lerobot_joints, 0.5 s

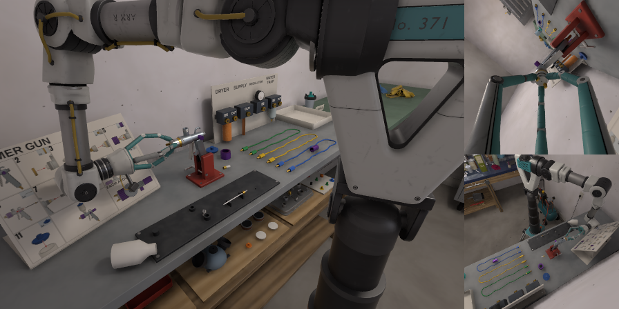R joints 12 97 -90 97 114 -101 81, -201 -572 185, -92 40 0, -39 -89 -25, 22, tips 0 -17 198, 15 8 198, -15 8 198. Torso joints 501. Base. Camera 409 -103 530, -82 -34 -46, -37 93 -2
{"j1.pos": 11.8, "j2.pos": 96.8, "j3.pos": -90.0, "j4.pos": 96.5, "j5.pos": 114.1, "j6.pos": -100.6, "j7.pos": 80.5, "grip.pos": 12, "thumb_x.pos": 0.0, "thumb_y.pos": -17.3, "thumb_z.pos": 198.1, "index_x.pos": 15.4, "index_y.pos": 8.5, "index_z.pos": 198.2, "middle_x.pos": -15.0, "middle_y.pos": 8.0, "middle_z.pos": 198.4, "t1.pos": 501.2, "forward.pos": 0.0, "left.pos": 0.0, "turn_left.pos": 0.0}

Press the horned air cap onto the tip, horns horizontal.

{"j1.pos": 10.7, "j2.pos": 97.6, "j3.pos": -91.5, "j4.pos": 98.9, "j5.pos": 114.0, "j6.pos": -97.6, "j7.pos": 80.9, "grip.pos": 4, "thumb_x.pos": 0.0, "thumb_y.pos": 7.0, "thumb_z.pos": 189.0, "index_x.pos": -15.7, "index_y.pos": -9.6, "index_z.pos": 184.1, "middle_x.pos": 17.1, "middle_y.pos": -10.0, "middle_z.pos": 183.3, "t1.pos": 501.2, "forward.pos": 0.2, "left.pos": -0.2, "turn_left.pos": 0.0}
